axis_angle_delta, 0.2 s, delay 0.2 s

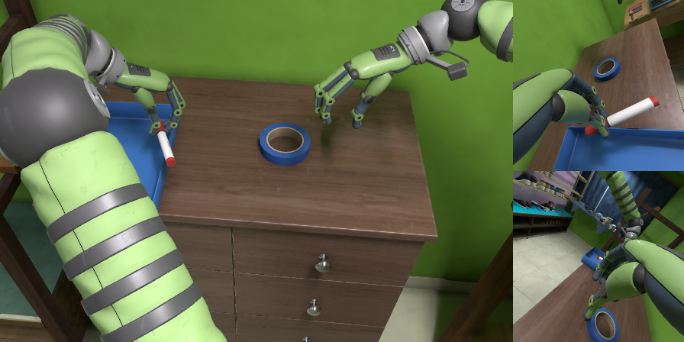R 637 125 194, -9 33 -94, -24 91 34, 50, tips 14 8 146, 23 73 144, 6 73 144. L 674 475 107, 2 -7 -100, -46 88 -7, 13, tips 14 -25 146, 23 -52 144, 6 -54 144. Camera -25 227 759, 68 5 -73, 9 -100 1

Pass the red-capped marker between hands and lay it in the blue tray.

right position: 0.0 0.0 0.0; rotation: -0.60 0.39 0.70 0.1; gripper: 5.0; thumb: 0.0 0.0 0.0; index: 0.0 0.1 0.0; middle: 0.0 0.0 0.0
left position: 0.1 8.8 -5.0; rotation: 0.81 0.17 0.56 9.7; gripper: 0.0; thumb: 0.4 -3.2 -0.3; index: -0.4 1.8 -0.9; middle: 0.0 1.1 -0.5
